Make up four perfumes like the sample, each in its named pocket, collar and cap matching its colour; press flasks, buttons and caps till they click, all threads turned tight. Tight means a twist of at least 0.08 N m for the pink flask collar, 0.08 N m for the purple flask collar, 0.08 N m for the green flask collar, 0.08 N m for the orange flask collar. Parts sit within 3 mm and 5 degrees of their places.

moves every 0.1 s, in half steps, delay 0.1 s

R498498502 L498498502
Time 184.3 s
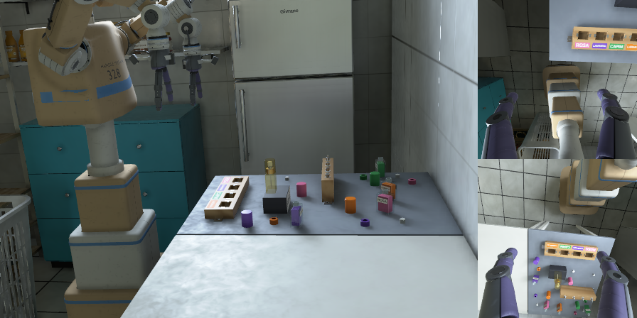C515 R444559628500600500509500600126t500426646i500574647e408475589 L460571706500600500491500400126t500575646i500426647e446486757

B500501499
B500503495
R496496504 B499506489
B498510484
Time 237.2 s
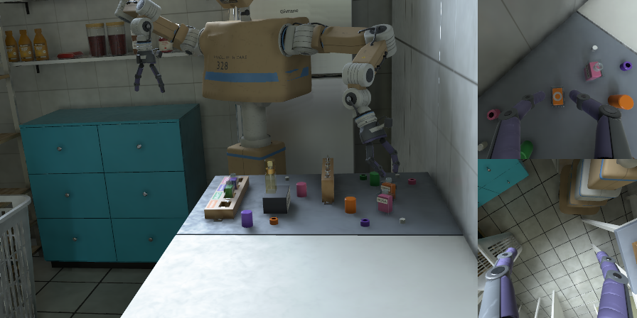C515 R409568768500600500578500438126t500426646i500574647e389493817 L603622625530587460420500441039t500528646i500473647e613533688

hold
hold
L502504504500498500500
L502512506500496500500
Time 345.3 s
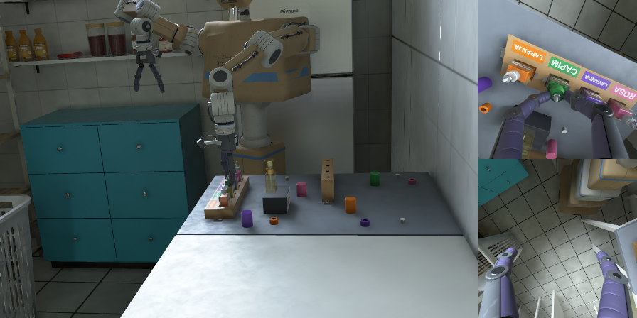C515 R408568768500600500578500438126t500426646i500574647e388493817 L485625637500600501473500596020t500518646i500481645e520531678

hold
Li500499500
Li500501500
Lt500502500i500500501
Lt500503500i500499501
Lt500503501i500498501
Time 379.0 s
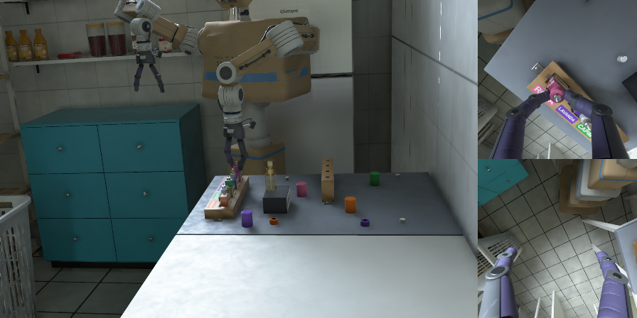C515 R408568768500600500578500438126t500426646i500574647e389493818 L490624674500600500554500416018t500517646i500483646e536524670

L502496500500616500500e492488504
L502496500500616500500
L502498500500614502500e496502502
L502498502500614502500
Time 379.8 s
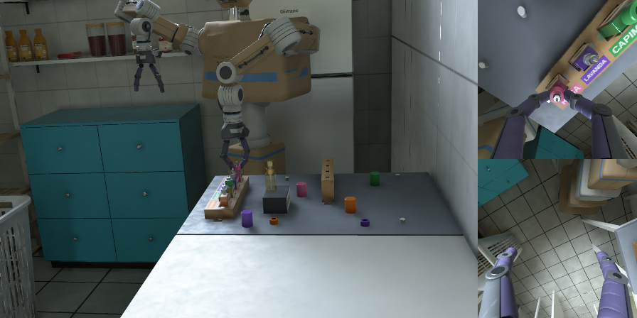C515 R408568768500600500578500438126t500426646i500574647e389492818 L490624674500600500411500454018t500517646i500482647e534521671

L502498500500616500500e502504498
L502496500500616502500
L502496500500616502500e500504500
L502498500500614500500
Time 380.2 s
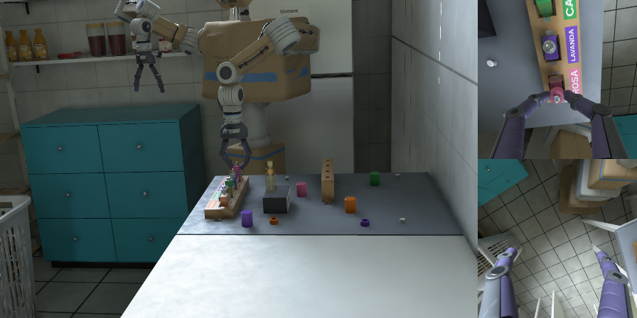C515 R408568768500600500578500438126t500426646i500574647e389493818 L490624674500600500407500536018t500517646i500483647e534521671

L502498500500614500500e498504500
L502496500500616500500
L502498500500614502500
L502498500500596502500
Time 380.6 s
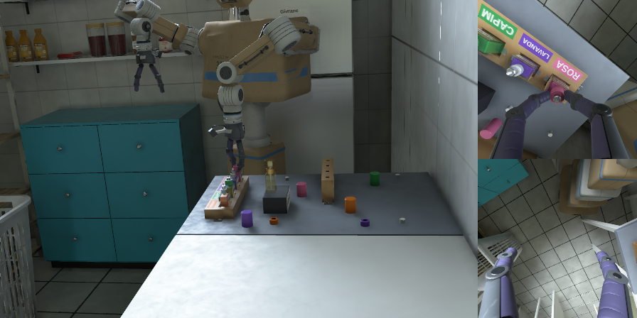C515 R408568768500600500578500438126t500426646i500574647e389493818 L491624674500600500464500593018t500517646i500483647e534521671

L502498500500576500500
L502498500498544500500
hold
L502498500500502500500
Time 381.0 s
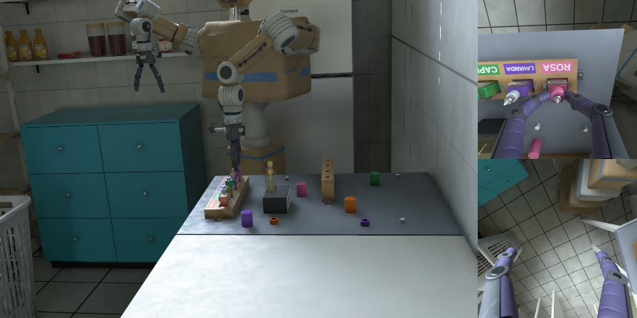C515 R408568768500600500578500438126t500426646i500574647e389493817 L491625674500600500518500598018t500517646i500483646e532518672

hold
hold
Lt500490496i500515494
L502498500500492500500t500497499i500505498
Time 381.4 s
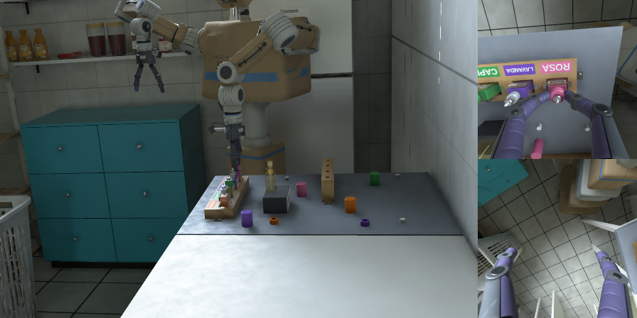C515 R408568768500600500578500438126t500426646i500574647e389493817 L491625674500600500519500598018t500517646i500483646e532518673

L502498500500468500500t500501500i500499500
L502498500500440500500t500503500i500497500
L500498502498412500500t500504500i500495500
L502498502498396500500
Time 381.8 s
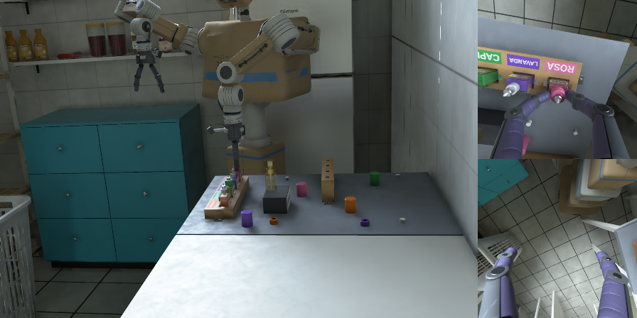C515 R408568768500600500578500438126t500426646i500574647e389493817 L491624674500600500489500599023t500521646i500481647e533519672

L502498502500388500500t500502500
L504498502500386500500t500502500
L502498502500386500500t500501500
L502498502500386500500
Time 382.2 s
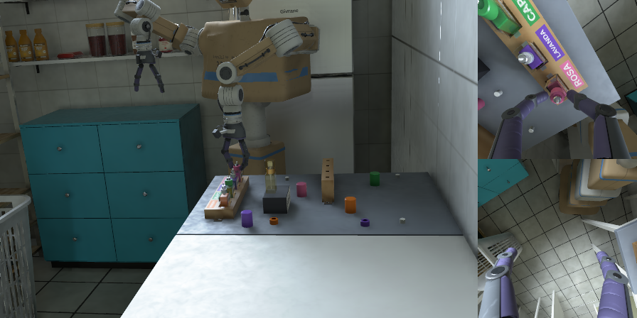C515 R408568768500600500578500438126t500426646i500574647e389493818 L491624674500600500421500561029t500523646i500477647e535524671

L502498502498384500500e502518498
L502498502498388500500
L502498502500404500500
L502498500500422500500t500494500i500505500
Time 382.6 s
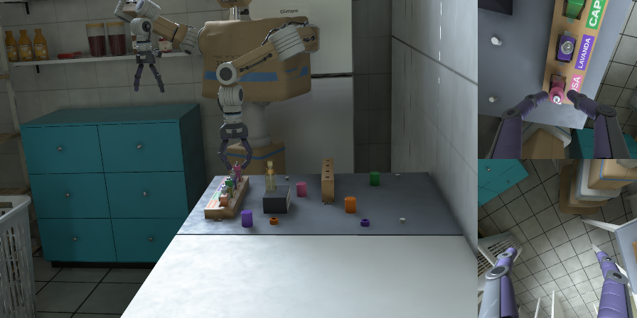C515 R408568768500600500578500438126t500426646i500574647e389492818 L490625674500600500401500484030t500524646i500477647e537528670

L502496502500456500500
L502496502500488500500t500494500i500505500
Lt500494500i500500499
L500498502500506500500t500496498i500506498
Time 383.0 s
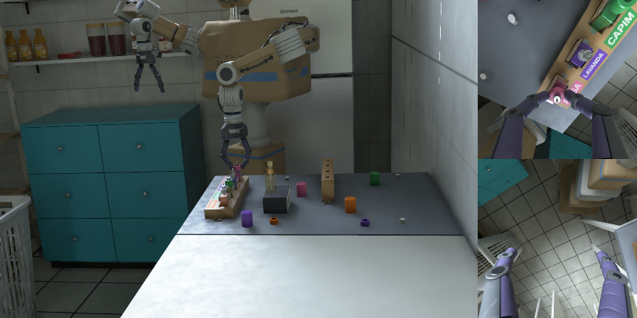C515 R408568768500600500578500438126t500426646i500574647e389492818 L491624674500600500409500459023t500519647i500480647e538530669

L502498502500516500500t500492497i500512496
L504498502500532500500
L502496502500564500500t500495498i500509498
L502496502500594500500t500494498i500508498
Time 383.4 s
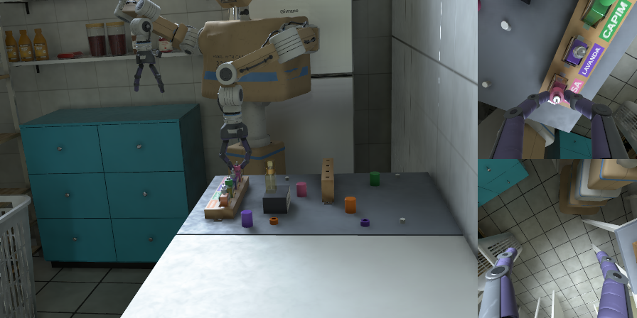C515 R408568768500600500578500438126t500426646i500574647e389492818 L490625674500600500403500475019t500517646i500482646e537529669

L502498502500608500500t500494497i500509497e490476502
L502498500500604502500t500492497i500511496
L502498502500580500500t500493497i500509497
L504496504500550500500t500492497i500510496
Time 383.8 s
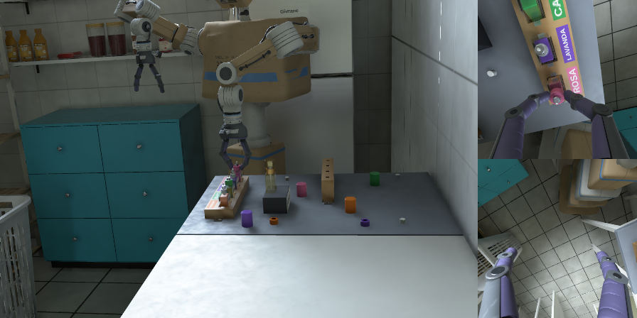C515 R408568768500600500578500438126t500426646i500574647e389493818 L490625674500600500411500546019t500517646i500482646e536525670

L504496502500524500500t500494498i500507498
Li500508497
Lt500492497i500510496
Lt500491497i500512496
L502498500500504500500t500487495i500517493
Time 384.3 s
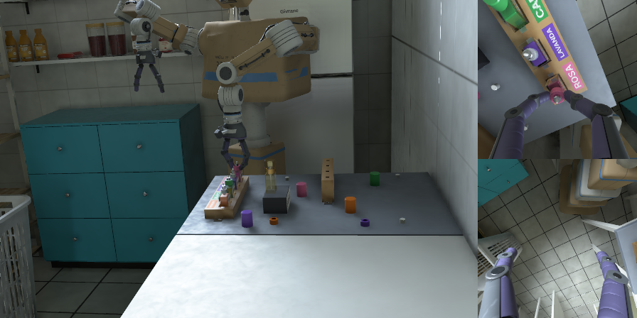C515 R408568768500600500578500438126t500426646i500574647e389493818 L490625674500600500420500560019t500517646i500482646e535524670

L502498500500524500500t500479490i500529486
L502496502500548500500t500471484i500538477
L502496502500560500500i500538477
L502496500500560500500i500539477
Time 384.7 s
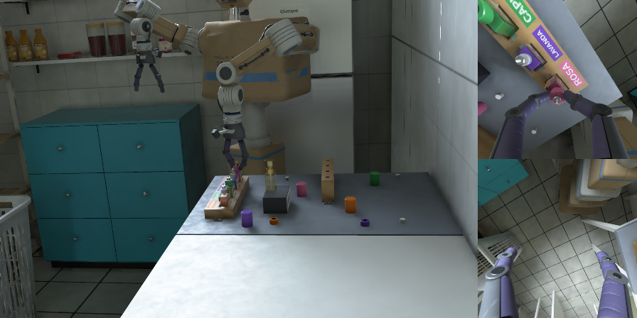C515 R408568768500600500578500438126t500426646i500574647e389493818 L490625674500600500435500576017t500516645i500483646e535523671

L504496500500538502500i500539476
L504496500500514500500t500472485
hold
L506496502500500500500
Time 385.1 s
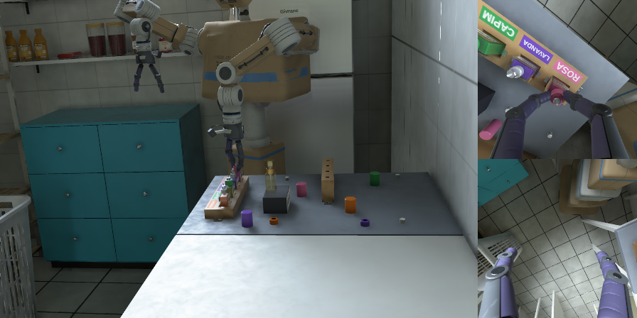C515 R408568768500600500578500438126t500426646i500574647e389493818 L490625674500600500454500589016t500516645i500484645e534522671

Lt500478490i500530485
Lt500492497i500511496
Lt500501500i500499500
L506496502t500503500i500497500
Lt500504500i500496500
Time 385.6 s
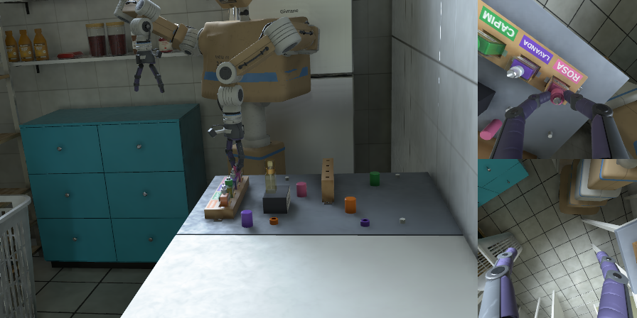C515 R408568768500600500578500438126t500426646i500574647e389492818 L490625674500600500454500589019t500518646i500483646e534522671

hold
hold
Lt500501500
Lt500502500i500498500
hold
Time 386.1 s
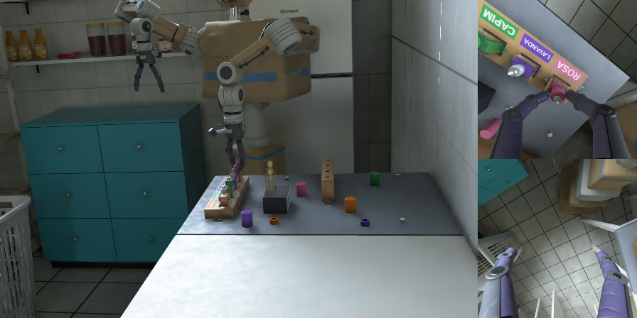C515 R408568768500600500578500438126t500426646i500574647e389493818 L490624674500600500454500589028t500523646i500478646e535522671

hold
Lt500501500
hold
L502494502
L502474502
L506452500500496500500t500497500i500503500
L518446492500472500500t500494498i500507498
